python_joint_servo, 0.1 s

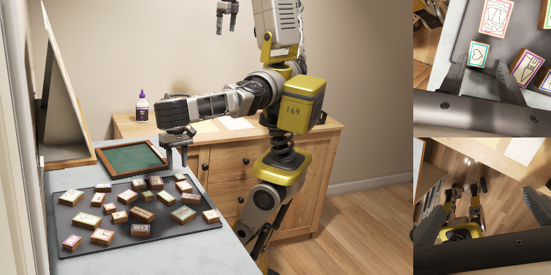R joints -24 140 54 85 -45 107 -144, 386 -253 451, 0 0 -100, 0 -100 0, 110. L joints 104 76 -124 137 -96 83 -149, 249 293 69, -18 9 -98, 49 87 0, 43. Torso joints 454. Base. Camera -419 1330 756, 43 -80 -42, -86 -50 7
right.servo_j([-0.424, 2.444, 0.947, 1.478, -0.787, 1.874, -2.514])
right.gripper.move(0.110)
left.servo_j([1.818, 1.326, -2.165, 2.390, -1.682, 1.457, -2.596])
left.gripper.move(0.043)
torso.move(0.454)
base.move(0.000, 0.000, 0.000)

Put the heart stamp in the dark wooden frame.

right.servo_j([-0.424, 2.448, 0.948, 1.469, -0.786, 1.879, -2.517])
left.servo_j([1.776, 1.340, -2.166, 2.415, -1.731, 1.450, -2.583])
torso.move(0.451)
